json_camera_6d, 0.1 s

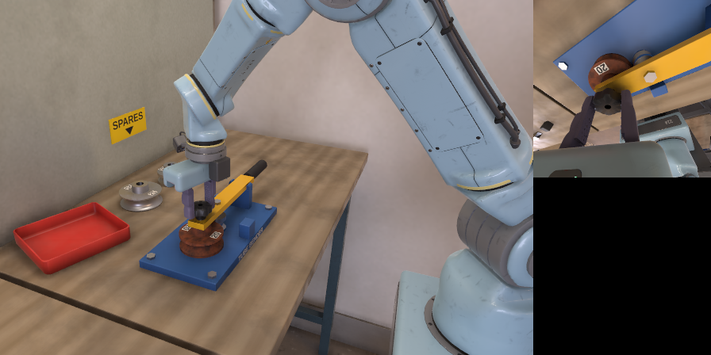R -106 45 720, -4 91 42, 63 -30 72, 37. Base. Camera 446, 4 -91 -42
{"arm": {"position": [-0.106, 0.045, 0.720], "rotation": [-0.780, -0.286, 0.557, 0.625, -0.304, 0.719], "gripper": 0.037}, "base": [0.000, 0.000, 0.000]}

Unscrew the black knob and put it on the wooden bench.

{"arm": {"position": [-0.113, 0.043, 0.724], "rotation": [-0.975, -0.122, 0.186, 0.220, -0.400, 0.890], "gripper": 0.000}, "base": [0.000, 0.000, 0.000]}
